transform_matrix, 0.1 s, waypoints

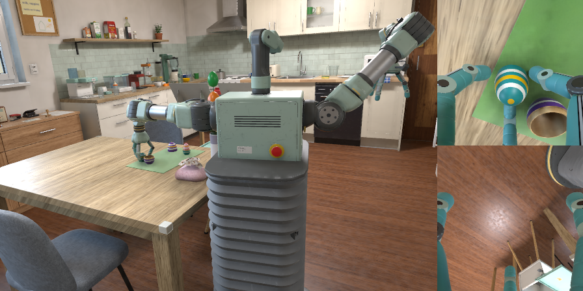R 425 -458 347, 0 0 -100, 0 100 0, 142, tips 0 -82 147, 71 41 147, -71 41 147. L 407 720 25, 3 4 -100, 67 -74 -1, 55, tips 0 35 146, 31 -17 147, -31 -18 146. Base. Camera -1021 -160 552, 92 28 -29, 28 -96 -5
right matrix: -1.000 0.001 -0.001 0.425 0.001 1.000 0.001 -0.458 0.001 0.001 -1.000 0.347; gripper: 0.142; thumb: 0.000 -0.082 0.147; index: 0.071 0.041 0.147; middle: -0.071 0.041 0.147
left matrix: 0.740 0.672 0.030 0.407 0.671 -0.740 0.042 0.720 0.050 -0.011 -0.999 0.025; gripper: 0.055; thumb: 0.000 0.035 0.146; index: 0.031 -0.017 0.147; middle: -0.031 -0.018 0.146
base: 0.000 0.000 0.000

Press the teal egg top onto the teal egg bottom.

right matrix: -1.000 0.001 0.000 0.425 0.001 1.000 0.002 -0.459 0.000 0.002 -1.000 0.346
left matrix: 0.740 0.672 0.029 0.407 0.671 -0.740 0.042 0.720 0.050 -0.011 -0.999 0.025; gripper: 0.054; thumb: 0.000 0.033 0.146; index: 0.029 -0.016 0.147; middle: -0.029 -0.017 0.146
